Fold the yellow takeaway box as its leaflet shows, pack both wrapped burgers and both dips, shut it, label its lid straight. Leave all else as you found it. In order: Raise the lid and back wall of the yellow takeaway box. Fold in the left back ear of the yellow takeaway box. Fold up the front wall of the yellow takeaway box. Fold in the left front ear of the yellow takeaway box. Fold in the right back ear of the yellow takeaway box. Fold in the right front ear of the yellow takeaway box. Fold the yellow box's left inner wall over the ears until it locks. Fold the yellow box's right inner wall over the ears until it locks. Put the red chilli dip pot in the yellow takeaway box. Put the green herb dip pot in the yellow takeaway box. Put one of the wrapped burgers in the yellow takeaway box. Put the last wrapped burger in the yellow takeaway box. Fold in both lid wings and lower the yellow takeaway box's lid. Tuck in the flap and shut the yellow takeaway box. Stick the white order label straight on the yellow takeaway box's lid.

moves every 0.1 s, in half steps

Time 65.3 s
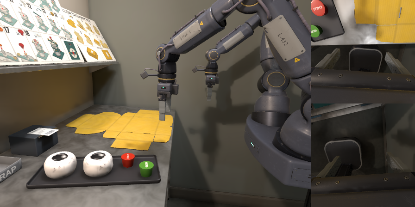C514 R574554503500600500523500597110e635446495 L511555424500600500523500597110e560459376

R502498499 L502498499
B503498501
B512492504
B525485508
B537478512
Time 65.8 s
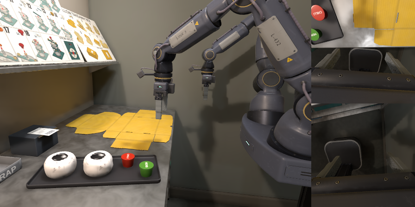C514 R568554507500600500522500598110e630446499 L505555427500600500521500598110e556459379

B545473515
B551469518
B553468518
R503498497 L503498497 B554468518
B548472516
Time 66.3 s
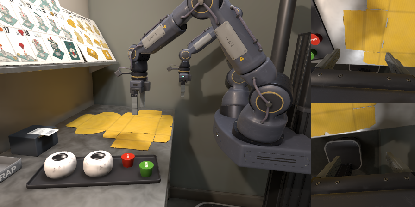C514 R538554525500600500515500599110e602446519 L481555441500600500515500599110e536459395

B543475515
B532480511
B521486507
B509494503
hold
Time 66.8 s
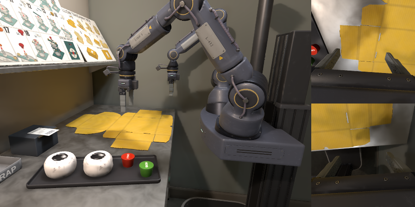C514 R525554532500600500513500599110e586446530 L470555446500600500512500599110e525459404

hold
hold
hold
hold
hold
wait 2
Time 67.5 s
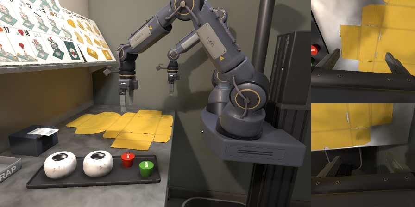C514 R525554531500600500513500599110e586446530 L470555446500600500512500599110e525459404

hold
Re508510498 L502498499e504510499
R502496499e513520496 Le507516496
Re518524497 L502496499e509520495
Re518526497 Le509520495
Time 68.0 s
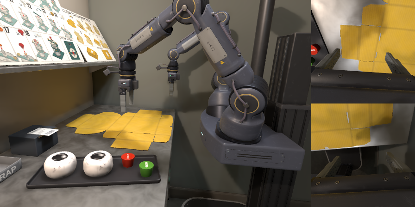C514 R525554531500600500513500599110e589449530 L470555446500600500512500599110e526461403

Re518532497 Le509524495
Re520536496 Le511528495
Re522540496 Le512532497
Re522542496 Le512534497
Re520542496 Le511534495
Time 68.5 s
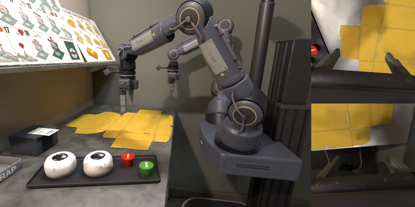C514 R525554531500600500513500599110e595459528 L470555446500600500512500599110e529469402

Re518542497 Le509534495
Re516542497 Le510536497
Re514542498 Le510536497
Re512542499 Le508536498
R501500498e512542499 Le508536500
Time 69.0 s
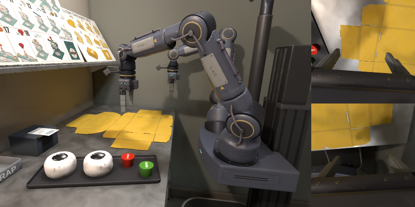C514 R525554531500600500513500599110e599470528 L470555446500600500512500599110e532478401

Re510538497 Le506532500
Re506532498 L501500498e504528499
Re504524499 Le502524499
Re502518499 Le501518502
hold
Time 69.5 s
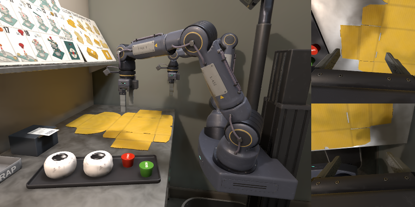C514 R525554531500600500513500599110e602478527 L470555446500600500512500599110e533485401

R502502499
hold
hold
hold
R450508487501500502500 L476514497500500500460
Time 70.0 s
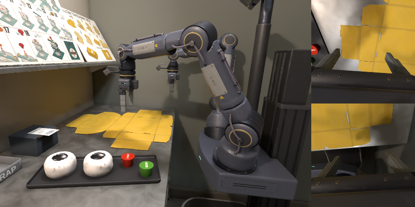C514 R525554531500600500513500599110e602478527 L470555446500600500512500599110e533485401

R402520477502500506500 L450528494501500502460
R373528471502500506500 L435538492501500502460
R377526471500500508500 L440534493
R381524472500500508500 L442532494501500502460
R380522473500500508500 L442532494501500504460
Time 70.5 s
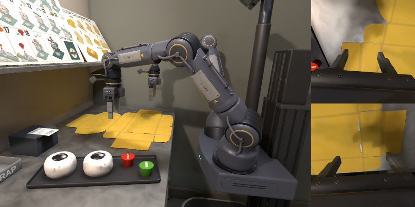C514 R493561524495600501512500599110e574480530 L454564445499600500513500599063e523493405

R377524471500500508500 L440532493501500504460
R379524471501500510500 L441532492501500502460
R380524473503500510500 L444532493499500502460
R381524472502500508500 L446532495
R393532469500500508500 L449532496
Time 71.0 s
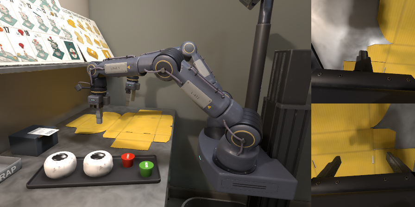C514 R460568517489599502512500599110e546490526 L438573443497600500513500599000e512505410

R404542465500500508500 L453534497501498502500
R426552459 L458536500
R443560456 L463538500501500502500
R456568455 L467540501
R464568456 L472538504
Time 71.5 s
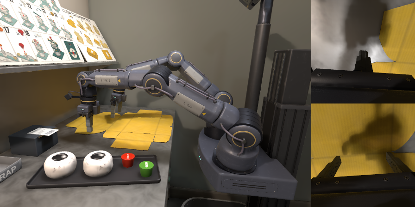C514 R443584506487599502512500599110e527504518 L427584443497600500512500599000e503520415

R479554471 L484524501
R497536488 L496508499
R514516490
R525504480
R533504472
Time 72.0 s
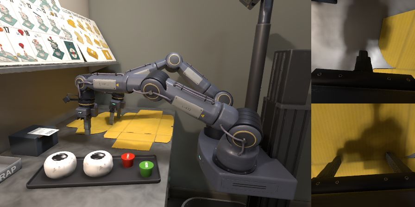C514 R444591501486599502513500599110e525506516 L426586443496600500512500599000e501524416

R537504470
R536504473
R534504475
R524504483
hold
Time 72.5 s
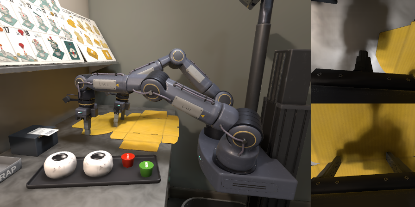C514 R451591495485599502512500599110e529501514 L426586443496600500512500599000e501525416

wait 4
L504496499
hold
hold
hold
R503504489
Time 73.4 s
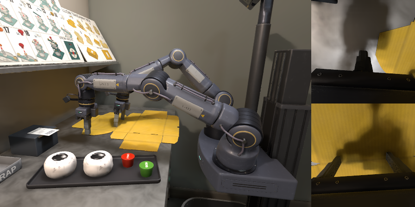C514 R451591495486599502512500599110e529501514 L426586443496600500512500599000e502524416

R502504477
R500504471
R501504475
R502504485
hold
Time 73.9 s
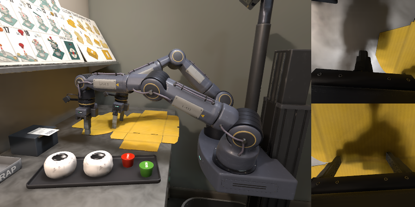C514 R450591489486599502513500599110e528502511 L426586443496600500512500599000e502524416

hold
hold
R505494509 L504502522
R506486521 L505506540
R506486542 L506516534
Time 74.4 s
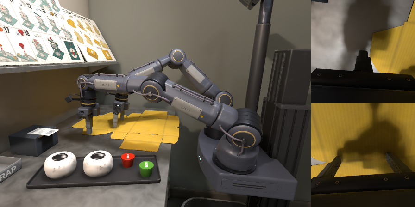C514 R451589492486599502512500599110e528501512 L426587449497600500512500599000e501526419

R505494553 L503526512
R502508543 L502528501
R500514521 L502522501
R502510508 L504512505
L505506509
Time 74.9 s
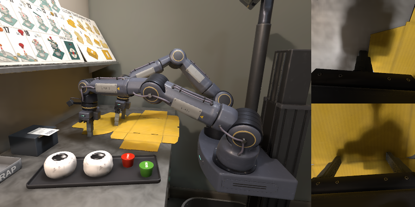C514 R451591499486599502512500599110e529501516 L426591449496600500512500599000e501528420

L505504509
L505500509
L505494509
L504488505
L504478507
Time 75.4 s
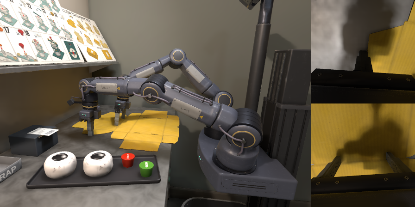C514 R451591500486599502512500599110e529501516 L426590451496600500512501599000e501528421

R502504499 L503470510502500501500
L504462515503500512500
L505456524504500520500
L508452535503502526500
L508458535505502526500
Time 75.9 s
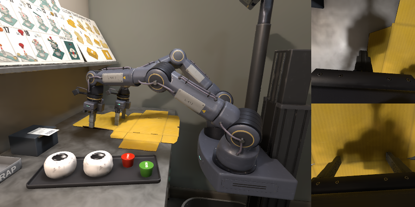C514 R451591500486599502512500599110e529501516 L427580456481598501512501599000e506517420

L507470502505500517500
R503500497 L498488459505496503500
R511478495501500502500 L499502454517474487500
R526456490502500506500 L505508476531450472500
R558460483503500518500 L507508490539438464500
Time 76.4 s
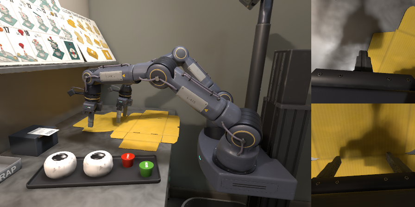C514 R454585499483598503512500599110e533498516 L427579450488598513488485598000e507512413

R588486474503500526500 L506508492541436463500
R608500469503500530500e599434498 L506508492541436463500
R611502467503500532500e599444488 L505506490541436463500
R609504468505500530500 L504506493542438465500
R608504469504500528500 L502504491540438465500
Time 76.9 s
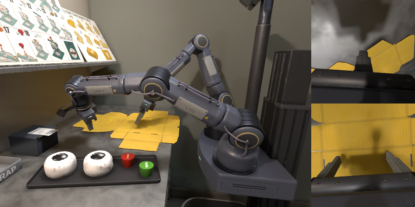C514 R481585491456590506512499599110e558481514 L428581448503588547430468564000e502521402

R602504470503500526500 L500504492536442467500
R592504473503500524500 L498502494533448472500
R581506476502500522500 L498504494533448472500
R565512481501500518500 L496504493537444468500
R544520487501502512500 L496508495535448469500
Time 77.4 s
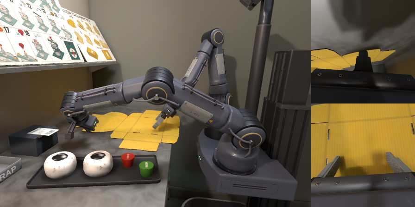C514 R502587485439579508512500599110e574475505 L427583446495568573402481511000e503521388

R521526494500500506500 L498514501529462477500
R506526498 L500522508521480488500
L503530516516492497500
L506528527515500500500
L509510545519502501500
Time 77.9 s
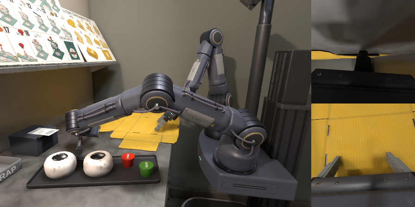C514 R504589484436577508512500599110e571475502 L427589450490554583401489495000e502525381

L512494557521504500500
L514484554519506501500
L521480556516510497500
L531486562512514492500
R500516500499498496500 L541486563511518488500
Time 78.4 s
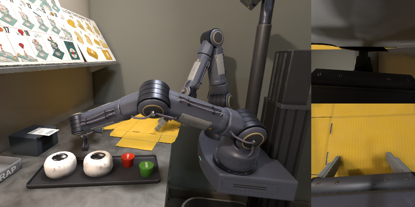C514 R504589485436577509514500599110e571475502 L431586463497542591400492500000e500530383

L547478555513522488500
L549468538515520487500
L543460512512514490500
L546458499508510493500e512480476
L550464494504510493500
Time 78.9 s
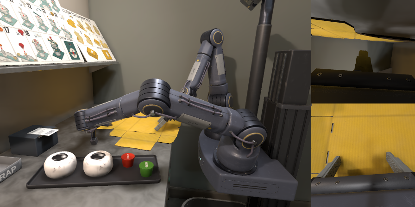C514 R504589485436577509514500599110e571475502 L443577469513532594401500513000e500529383

L556476492501514489500
L563486494499520488500
L563498494494524487500
L565506494490528486500
L565508494486526487500
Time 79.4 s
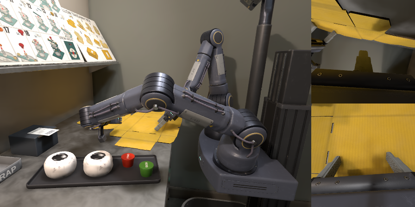C514 R504589485436577509514500599110e571476502 L460576467534534588406513532000e502525382

L563500494483522492500
L561494495484516496500
L559498495491510498500
L560508497496504499500
L557516496496502501500
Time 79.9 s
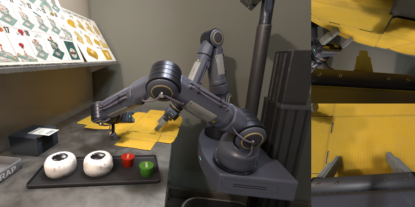C514 R504589485436577509514500599110e571476502 L476576466544540580410519539000e507516381

L544514495498502501500
L522508498
L494496502
L468484505
L448480507
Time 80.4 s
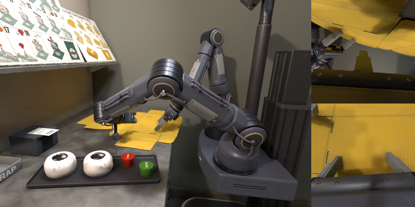C514 R504589485436577509514500599110e571476502 L476576466544541580410519540000e508515380

L439486505
L439496505
L449506502
L457512502
L466514497
